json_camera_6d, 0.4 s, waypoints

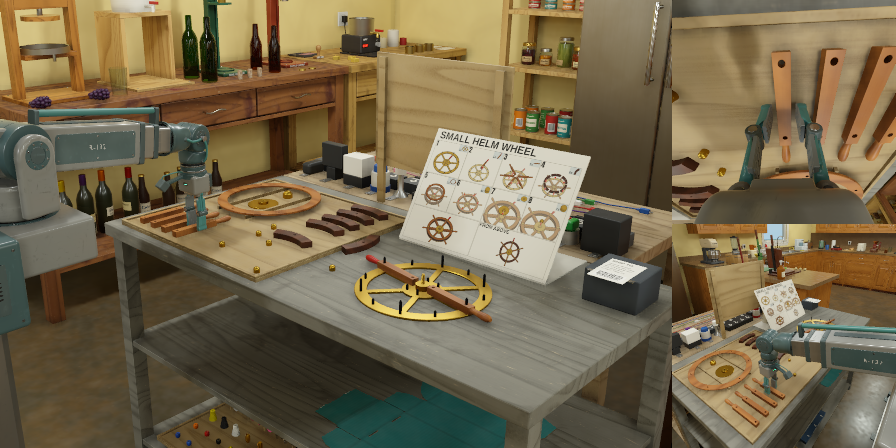R -363 -3 2026, 0 94 33, -71 -23 66, 30. Camera 703, 0 -94 -33
{"arm": {"position": [-0.363, -0.003, 2.026], "rotation": [-0.701, 0.240, -0.672, -0.714, -0.232, 0.661], "gripper": 0.030}}

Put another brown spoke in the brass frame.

{"arm": {"position": [-0.362, 0.000, 2.027], "rotation": [-0.701, 0.240, -0.672, -0.714, -0.232, 0.661], "gripper": 0.008}}
